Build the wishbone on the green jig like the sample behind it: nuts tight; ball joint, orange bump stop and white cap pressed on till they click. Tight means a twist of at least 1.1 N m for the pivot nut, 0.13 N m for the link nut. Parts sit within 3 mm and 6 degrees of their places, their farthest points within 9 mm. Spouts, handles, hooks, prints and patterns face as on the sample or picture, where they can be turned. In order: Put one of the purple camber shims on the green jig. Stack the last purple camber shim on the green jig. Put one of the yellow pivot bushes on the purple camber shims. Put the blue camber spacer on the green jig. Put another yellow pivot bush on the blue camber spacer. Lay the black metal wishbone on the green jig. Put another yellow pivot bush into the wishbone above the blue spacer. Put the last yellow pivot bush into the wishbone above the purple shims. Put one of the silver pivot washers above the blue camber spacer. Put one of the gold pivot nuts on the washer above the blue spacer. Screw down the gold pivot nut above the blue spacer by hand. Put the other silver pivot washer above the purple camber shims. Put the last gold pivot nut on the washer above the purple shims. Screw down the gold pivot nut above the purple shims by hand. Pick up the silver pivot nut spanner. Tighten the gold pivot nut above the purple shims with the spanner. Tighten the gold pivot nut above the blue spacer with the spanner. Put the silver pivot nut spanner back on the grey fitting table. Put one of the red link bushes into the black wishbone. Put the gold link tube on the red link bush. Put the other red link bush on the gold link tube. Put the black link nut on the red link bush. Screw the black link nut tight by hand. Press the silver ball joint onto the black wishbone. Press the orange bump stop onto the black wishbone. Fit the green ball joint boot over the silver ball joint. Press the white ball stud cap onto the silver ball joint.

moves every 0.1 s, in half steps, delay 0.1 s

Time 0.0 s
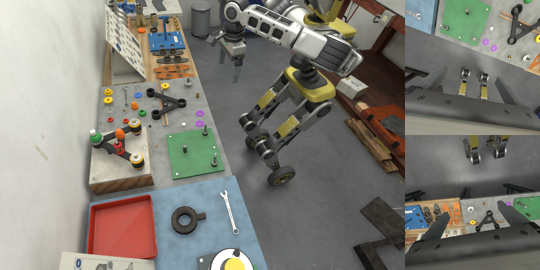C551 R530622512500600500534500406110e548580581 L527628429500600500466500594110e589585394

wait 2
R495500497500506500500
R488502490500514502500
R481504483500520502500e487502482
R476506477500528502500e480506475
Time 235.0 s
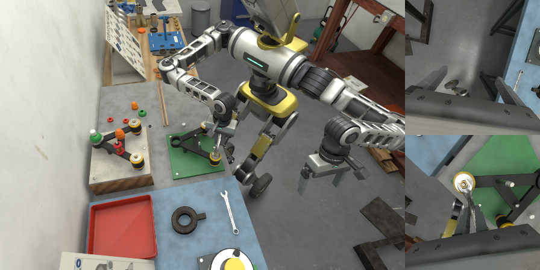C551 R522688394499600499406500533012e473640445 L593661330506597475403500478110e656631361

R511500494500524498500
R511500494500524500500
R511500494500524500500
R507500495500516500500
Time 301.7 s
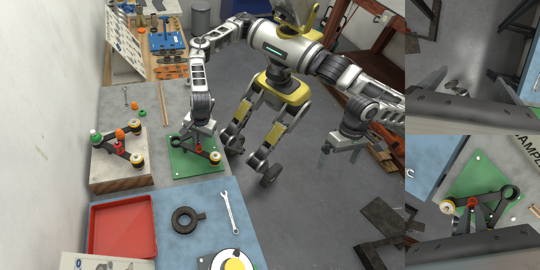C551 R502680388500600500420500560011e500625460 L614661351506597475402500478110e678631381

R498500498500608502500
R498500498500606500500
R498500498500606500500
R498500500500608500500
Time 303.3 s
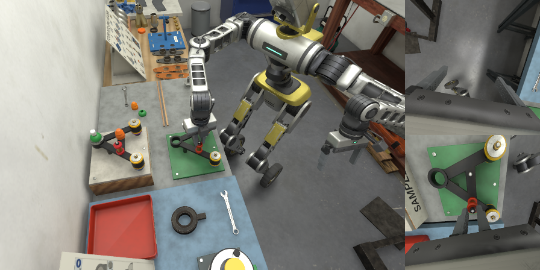C551 R502681388500600500586500552019e500625460 L614661351506597475402500478110e678631381

R500500500500394500500
R500500500500392500500
R500500500500394500500
R500502498500394500500
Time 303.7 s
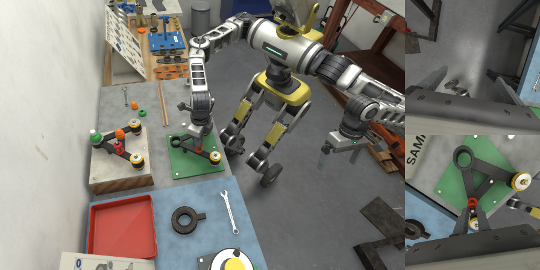C551 R502680388500600500523500597019e500625460 L614661351506597475402500478110e678631381

R502502498500392500500
R502500500500392500500
R500498500500394500500
R498500500500394500500
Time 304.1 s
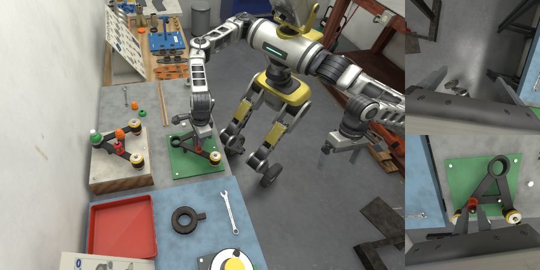C551 R502681388500600500445500584019e501625460 L614661351506597475402500478110e678631381

R500500500500394500500
R500500500500394500500
R500500500500394500500
R500500500500394500500
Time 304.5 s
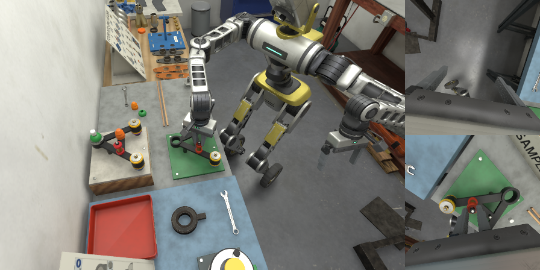C551 R502681388500600500402500519019e501625460 L614661351506597475402500478110e678631381

R500500500500394500500
R500500500500394500500
R500500500500392500500
R500500500500392500500
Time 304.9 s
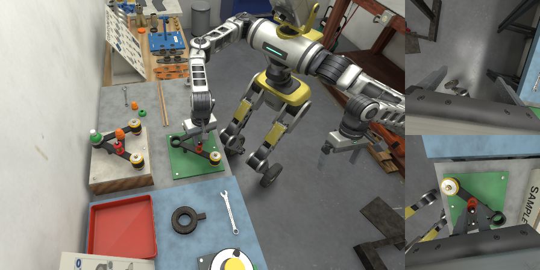C551 R502681388500600500418500442019e501625460 L614661351506597475402500478110e678631381

R500500500500394498500
R500500502500394498500
R500500502500394500500
R500500500500394500500
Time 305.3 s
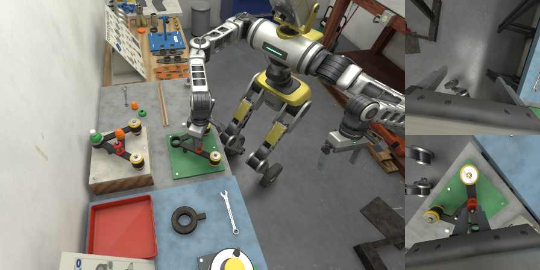C551 R502681388500600500485500401019e500625460 L614661351506597475402500478110e678631381

R500500500500394500500
R500500500500392500500
R500500500500400500500
R500500500500438500500
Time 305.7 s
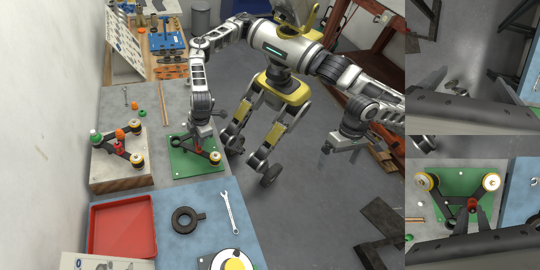C551 R502681388500600500561500421019e500625460 L614661351506597475402500478110e678631381

hold
hold
R500500500500500500481
hold
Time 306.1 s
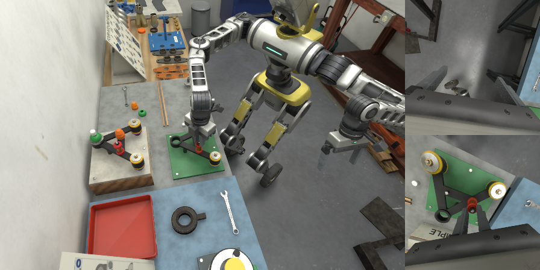C551 R502681388500600500574500433019e500625460 L614661351506597475402500478110e678631381

hold
hold
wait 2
R500500500500546500500
R500500500500590500500
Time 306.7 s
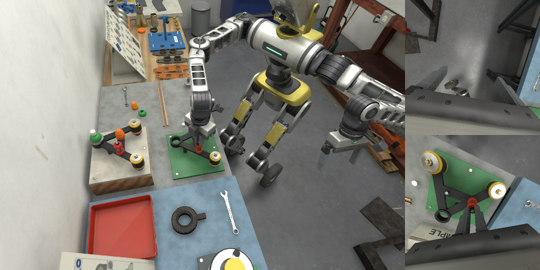C551 R502681388500600500571500430012e500625460 L614661351506597475402500478110e678631381

R500500500500604500500
R500500500500606500500
R502500500500606500500
R500500500500606500500
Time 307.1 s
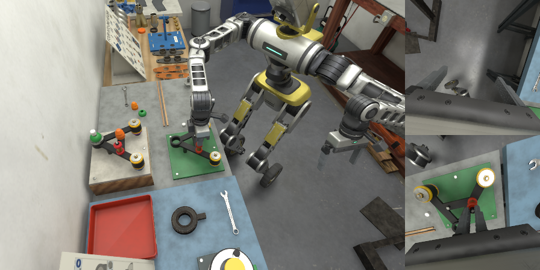C551 R502681388500600500500500400012e500625460 L614661351506597475402500478110e678631381

R500500500500606500500
R500500500500608500500
R500500500500608500500
R500500498500606500500
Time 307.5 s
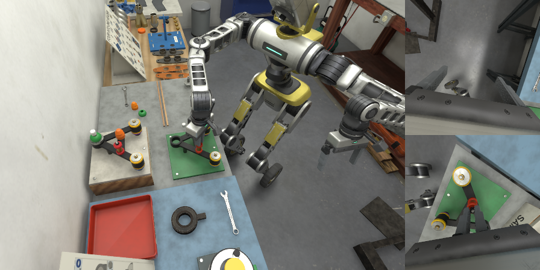C551 R502681388500600500428500431012e500625460 L614661351506597475402500478110e678631381

R500500498500606500500
R500500500500606500500
R500500500500606500500
R500500500500606500500
